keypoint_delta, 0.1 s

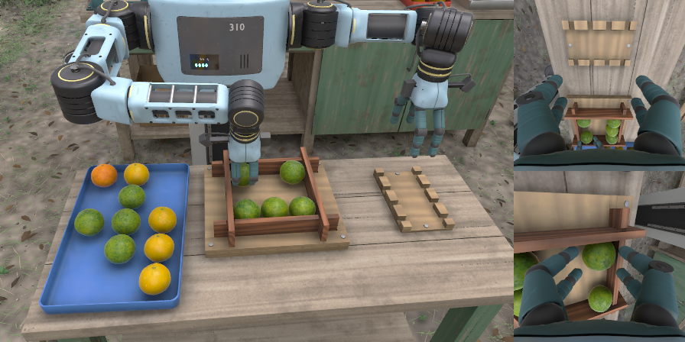R -14 606 725, -3 95 32, -10 -32 94, 53, tips 19 -35 130, 19 34 131, -19 34 131, -19 -35 131. L 339 492 711, 0 100 0, 10 0 -99, 100, tips 19 58 131, 19 -58 131, -19 -58 131, -19 58 131. Base. Camera 692, 2 65 76, 100 -3 0

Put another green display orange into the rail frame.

R482460485499501490498502499t500499501i500503500m500503500r500497500 L500500500500500504501500495t500499500i500500500m500500500r500500500 B500500500
